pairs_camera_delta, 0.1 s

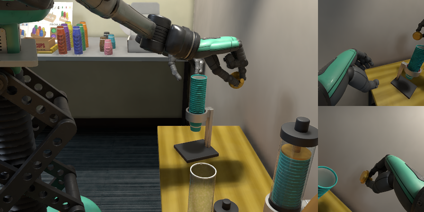R 183 -64 688, 57 76 31, 79 -61 6, 0, tips 15 36 124, 16 56 125, 6 45 62, -10 43 56, -22 42 51. L 91 -100 954, 21 92 -33, -96 25 9, 41, tips 15 -19 124, 21 -75 125, 4 -75 125, -12 -76 122, -27 -78 109. Camera 456, 1 -92 -39

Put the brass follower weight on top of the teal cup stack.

R: position x=-5 y=-13 z=+2 rotation rx=-6.4 ry=-3.6 rz=-5.9 grip=+1 thumb thumb_x=+4 thumb_y=+20 thumb_z=-8 index index_x=+3 index_y=-19 index_z=-9 middle middle_x=+0 middle_y=-1 middle_z=+1 ring ring_x=+0 ring_y=+0 ring_z=+0 little little_x=+0 little_y=+0 little_z=+0 | L: position x=+0 y=+0 z=+0 grip=-1 thumb thumb_x=+0 thumb_y=+1 thumb_z=+0 index index_x=+0 index_y=+0 index_z=+0 middle middle_x=+0 middle_y=-1 middle_z=+0 ring ring_x=+0 ring_y=+0 ring_z=+0 little little_x=+0 little_y=+0 little_z=+0
